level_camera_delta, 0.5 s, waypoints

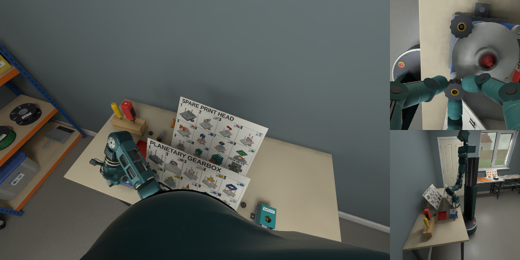R -307 750 257, 0 100 -1, 69 1 72, 20, tips 0 -19 152, 16 9 151, -16 9 152. Base. Camera 861, 0 82 57, 100 0 0

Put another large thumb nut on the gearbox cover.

R500508500501502501486t500511495i486492493m515492492 B500500500
